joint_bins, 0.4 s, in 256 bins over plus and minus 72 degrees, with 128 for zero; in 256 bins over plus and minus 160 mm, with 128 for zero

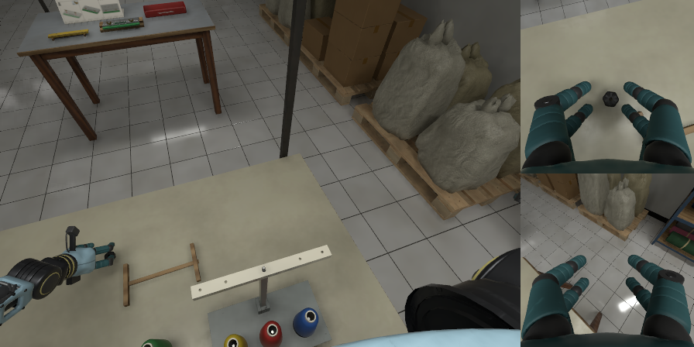R joints -30 7 84 141 42 -86 93, 182 -611 394, 46 -59 -66, -79 -62 0, 55, tips 19 -36 131, 19 36 131, -19 36 131, -19 -36 131. L joints 46 50 -88 69 58 -16 109, 556 313 60, 55 -18 -82, -32 -95 0, 43, tips 19 30 131, 19 -29 131, -19 -29 131, -19 30 131. Torso joints 907. Base. Camera 123 -26 782, 59 -22 -78, -35 -94 0

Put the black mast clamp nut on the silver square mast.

128 128 128 128 128 128 128 127 128 128 128 128 128 128 128 128 128 128 128 128 128 127 128 128 127 128 129 98 128 128 128 128 128 128 128 128 128 128 128 128 128 128 128 128
